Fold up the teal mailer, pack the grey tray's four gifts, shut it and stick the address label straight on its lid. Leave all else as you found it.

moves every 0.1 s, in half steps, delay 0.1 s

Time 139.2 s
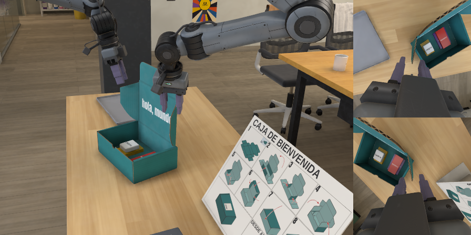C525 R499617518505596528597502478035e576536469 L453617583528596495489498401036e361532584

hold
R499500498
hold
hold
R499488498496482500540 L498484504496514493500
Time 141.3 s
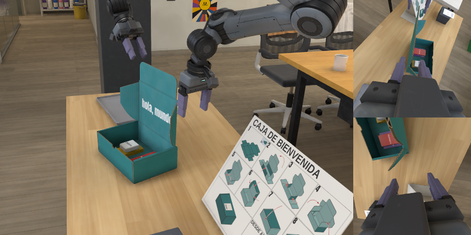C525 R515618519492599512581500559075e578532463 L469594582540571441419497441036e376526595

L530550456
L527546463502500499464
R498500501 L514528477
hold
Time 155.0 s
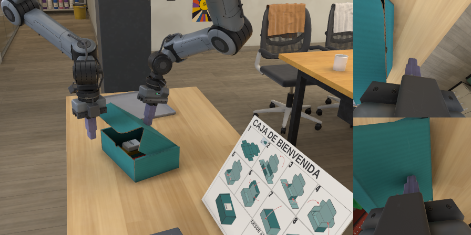C525 R477646551480597486581524554000e537555508 L435644523500600500417500444000e374551571

R491522494 L500528500
R495516496 L510522505
R499508498 L525512518
R500502500 L531506521501500497500
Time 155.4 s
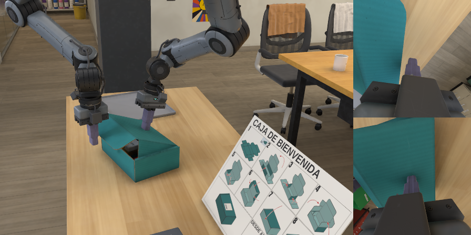C525 R476649550480597486581524554000e536556507 L437650524500600500417500444000e377551571

R503498501 L528506518505500492500
R504494502 L524506516509498488500
R504494502 L528506518511500487500
R503496501 L529504520510500485500
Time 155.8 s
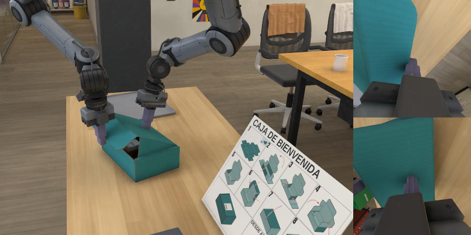C525 R476648550481597487581524554000e536556507 L442651528506600504418508444000e380551573

R503496501 L531504521510500485500
L532506522510500485500
L533506524510500485500
L532504522511500487500
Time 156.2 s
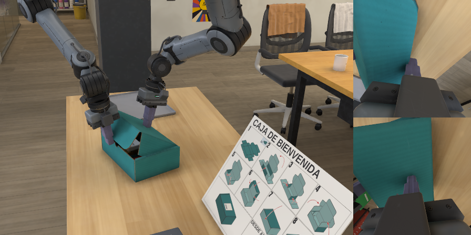C525 R477647551481597487581524554000e537555507 L449653532517598511419520445000e385549577

L531502521509500488500
R495508496 L525500518506500491500
R492514495
R490520492
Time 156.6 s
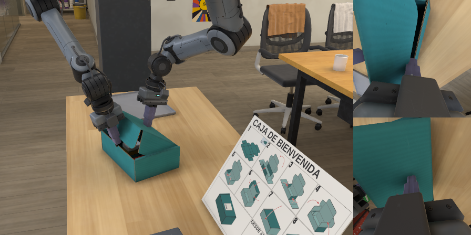C525 R477646551481597487581524554000e537555507 L453654535523596516421528446000e390548579

R488526491 L503494501
R487532489 L499494498
R484540489 L495492496
R484546489 L487484489
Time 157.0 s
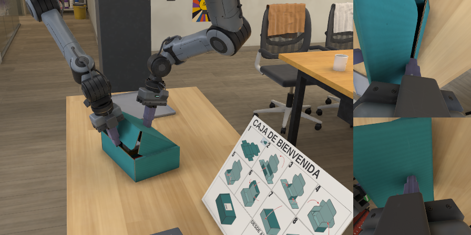C525 R477647551481597486581524554000e536555508 L453655535523596516420528446000e390548579

R484548489 L471476483
R490538492 L460470477500500500500e474490504
R495522496 L470464478496500505500e457492495
R495518496 L478456483493500511500
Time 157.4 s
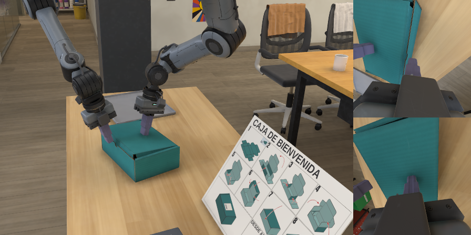C525 R475654550481597487581524554000e533556507 L447650531523596515421527446000e387547580

R496516498 L484452489493500511500
R498514497 L487452489493500511500
R498516497 L487454489493500511500
R498516497 L487464494495500510500
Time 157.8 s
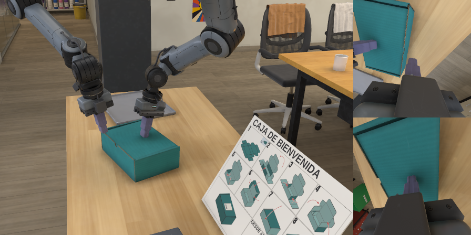C525 R475656549481597487581523554000e532556507 L444639528515598510419518445000e375546577

hold
R499498498
R503466501 L498500501
R507434503
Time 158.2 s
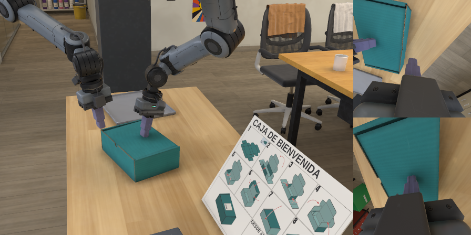C525 R474655549481597486581524554000e533557507 L442636528511599508418514444000e370548572

R511420507
R510440505
R504472502
hold
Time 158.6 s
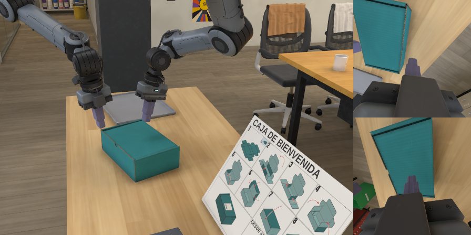C525 R476641550480597487581523554000e538555506 L442636528511599508418514444000e370548572

hold
hold
L502464499
L501428497
L497432499e457516442
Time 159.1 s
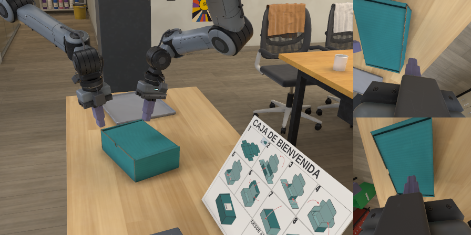C525 R476641550481597487581524554000e538555507 L443633528511599508418514444000e368548570

L498464501500500500500e481512465
Le495506489
hold
hold
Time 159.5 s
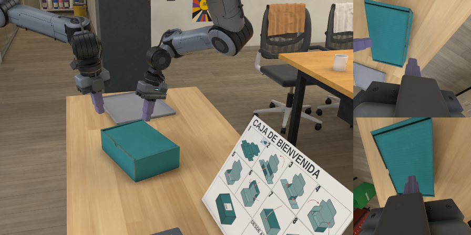C525 R476641550481597487581524554000e538555507 L442623528512599508418514444000e362550562

hold
hold
B496500506
B487498519
B477497534
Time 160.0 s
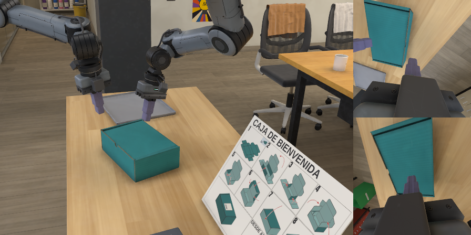C525 R476641550481597487580523555000e537555507 L442623527512599508418514444000e361550561

B468495547
L497500499 B460494558
B455493565
B454492568
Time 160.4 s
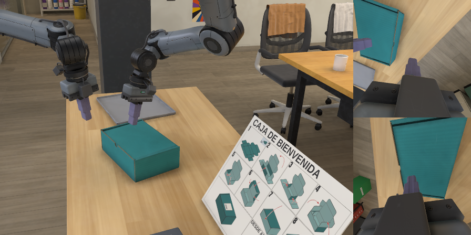C525 R464641540483597484572524565000e530555506 L433623513510599509427514433000e349550535

B454492568
B456493565
B462494557
B469495546
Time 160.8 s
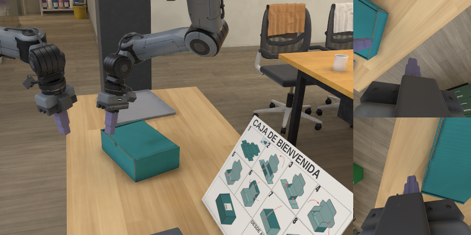C525 R447641521486597481557524579000e520555502 L423623488508599511442514419000e336550493

B478496533
B488498518
hold
hold
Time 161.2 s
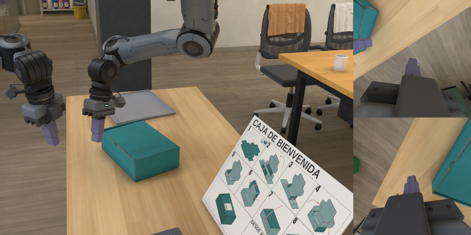C525 R441641510489597479548524584000e516555499 L421623475507599512451514414000e334550471

hold
hold
hold
hold
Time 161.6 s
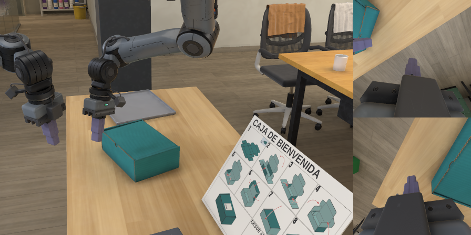C525 R441641511489597479548524584000e516555499 L421623476507599512451514414000e334550471

R539488533503508498500 L505502492489480490530
R577478565506514494500 L510504482480460482500
R594478578506516494500e565464530 L519504477476454480500
R591484576506518494500e563462530 L518506472475454478500
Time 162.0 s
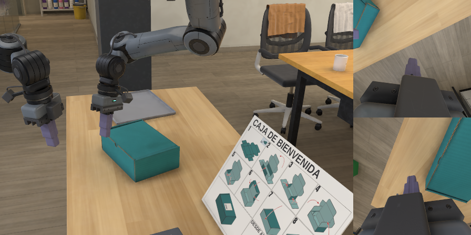C525 R450638518490598482553520582000e522553501 L422624474512599506466510407000e332550466

R590490579508518493500 L520512467477454477500
R588494575508518493500 L523514460478454479500
R590498579508520493500 L527516456475456478500
R590502579509522492500 L530516453477456477500
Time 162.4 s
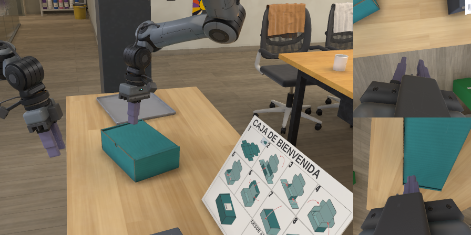C525 R469636536492599489565514575000e534546505 L426626466528596495501494400030e328547459

R573504570513530490500 L532518448478454479500
R557508555513536487500 L533522443475454478500
R532508530510524489500 L537524442477454477500
L540524443478454479500
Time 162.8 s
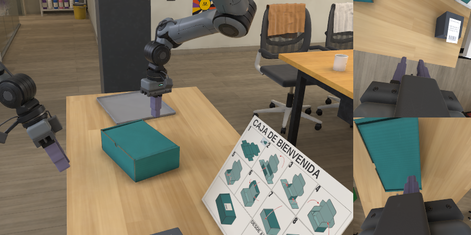C525 R486637551498600498581503559000e539543506 L434631455547588491532473409030e326546448

L541526437476456480500
L543528436475454478500
L546528437477454477500
R500500500 L547528434478454479500
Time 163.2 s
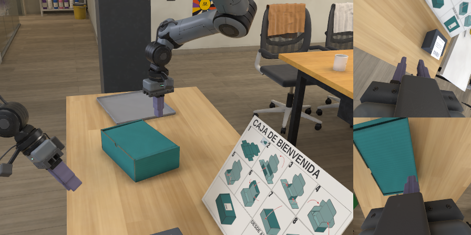C525 R487637552500600500583500556000e540543506 L443637442564577495555450433030e331548436

L549528435478454479500
L552528436477456477500
L553530437475456478500
L555530436476454480500
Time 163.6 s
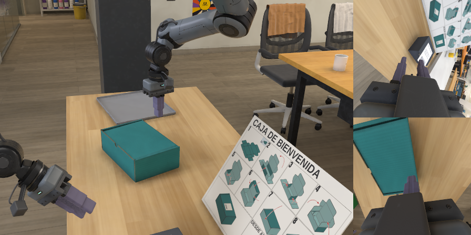C525 R487637552500600500582500557000e539543506 L454643427576565507563431464030e342550422

L556530438476454480500
L557530440476454480500
L556530445479456480500
L553528449479460480500
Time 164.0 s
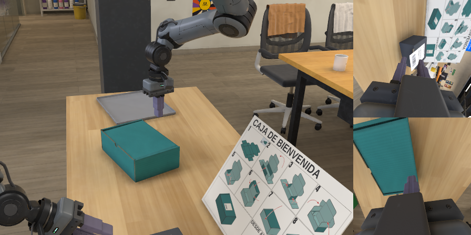C525 R487637552500600500582500557000e539543506 L467650414580555524556417501030e364552409

L535518465486474488500
hold
L495504499498500501500
hold
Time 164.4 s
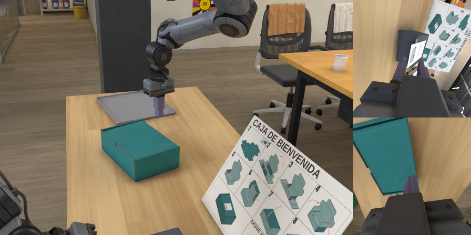C525 R488637552500600500582500557000e540543506 L475654406579550535545413520030e383552405

L503500501
L516504507
L532510514500502500500
L538508517
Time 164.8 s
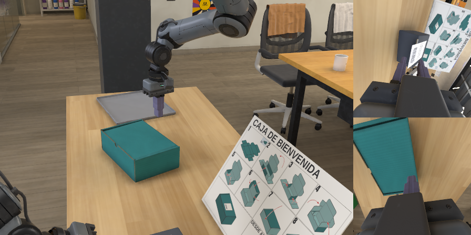C525 R487637552500600500582500557000e540543506 L476654407580550534546413520030e384552406

L532502514
L516502507
L505502501
hold
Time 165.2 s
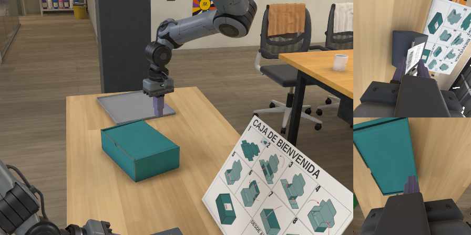C525 R487637552500600500582500557000e540543506 L482655410580550534546413520030e389554408

L500498500500500500470
hold
L499500498
hold
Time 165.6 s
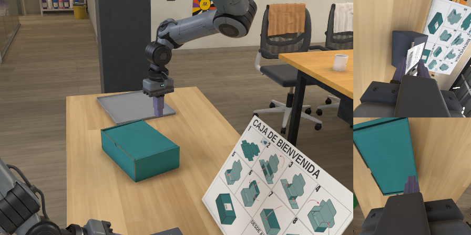C525 R487637552500600500582500557000e540543506 L482655410580550534546413520030e389554408

hold
hold
L500500500
L503486501
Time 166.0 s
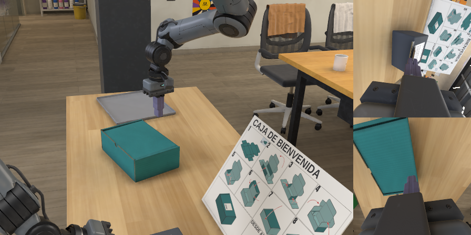C525 R487637552500600500582500557000e540543506 L482655409580550534546413520000e389554408

L504466502
L507448503e456484478
L505442501e453482477
L507434503
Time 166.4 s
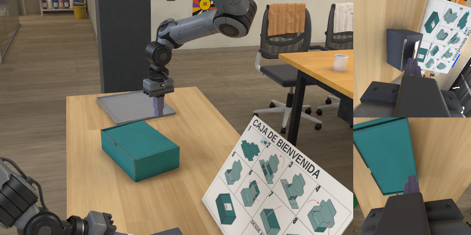C525 R488637552500600500582500557000e540543506 L483648410580550533546413520000e383552405

L508432505
L507454503
L503484501
hold
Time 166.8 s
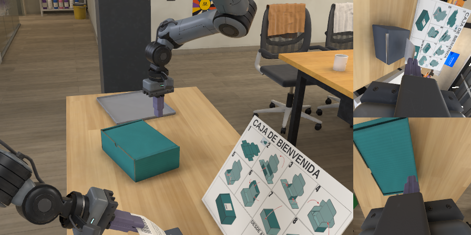C525 R487637552500600500582500557000e540543506 L484636410580550533546414520000e375547400

L500500500
L499498503
L493484539500498500500
L485464584500496500500
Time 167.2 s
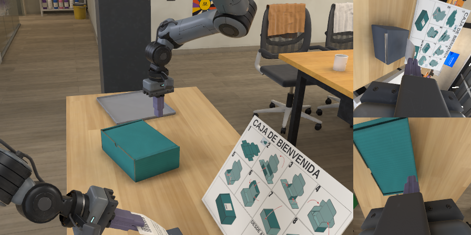C525 R487637552500600500582500557000e540543506 L485635411580550534546413520000e374547399

L482460609500494500500
L485464614500494500500e461510524
L489468617502494499500e469516530
L488474619502494499500e478518532
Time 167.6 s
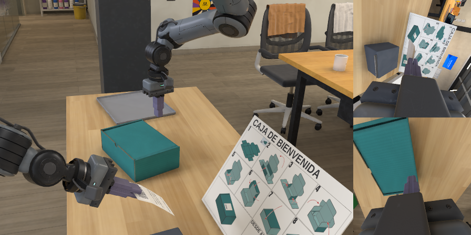C525 R487637552500600500582500557000e540543506 L481627432578550536545414522000e365548403

L490480618500494500500
L491484620500496500500
L490490618500496500500
L489494621500494500500
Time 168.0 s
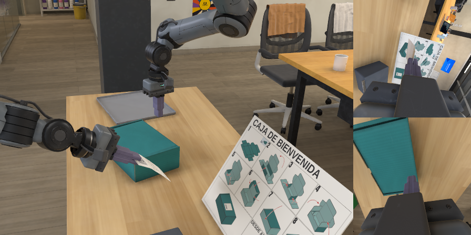C525 R487637552500600500582500557000e540543506 L479622459577550540544413523000e361552410

L491498620500494500500
L491502620502496499500
L489508621500496500500e508530568
L488512619500496500500e512528570
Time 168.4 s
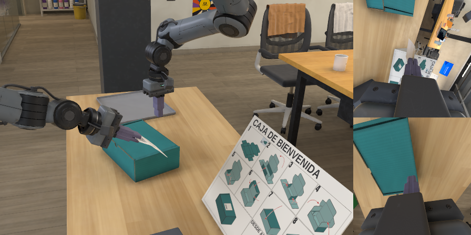C525 R487637552500600500582500557000e540543506 L476622486575550543543413525000e363558421

L490518618500494500500e517526570
L489524617500494500500
L486530616500496500500
L485534614500496500500
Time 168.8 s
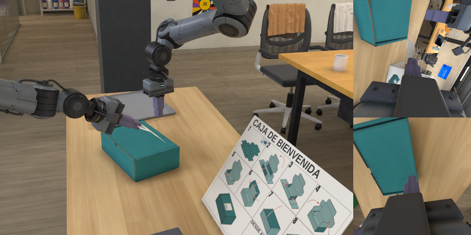C525 R487637552500600500582500557000e539543506 L474626512574550546542413527000e366564437

L485542610500494500500
L484548604
L488534568500496500500
L494512525
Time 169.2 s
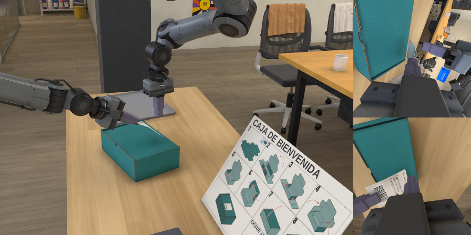C525 R487637552500600500582500557000e539543506 L470635537572550548541413528000e373567454

hold
hold
hold
hold
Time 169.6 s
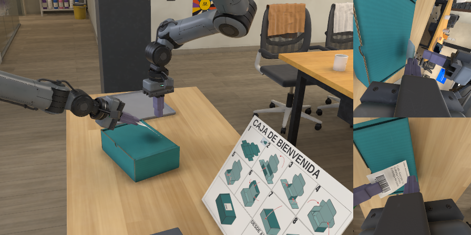C525 R487637552500600500582500557000e539543506 L470637540572550549541413528000e374567456

R494508494 L500518500
R488514491 L500534500
R486518488 L495536496
R487520489 L488532491
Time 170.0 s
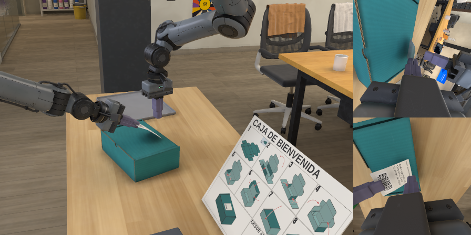C525 R486639551500600500582500557000e539543505 L470641540572550549541413528000e376567458

R484530489 L485532490
R484542489 L486532492
R488548491 L490532495
R490546495 L494532494
